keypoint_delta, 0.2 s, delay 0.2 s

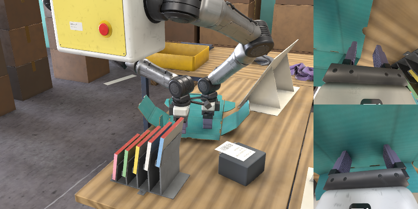R 204 680 1368, 0 100 0, 19 0 98, 84. L 78 627 1215, 0 100 1, -19 1 -98, 44. Base. Camera 1535, -1 40 92, 100 3 0

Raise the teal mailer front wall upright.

R499509497499501495500501504 L497544496509508540508487538 B500500500
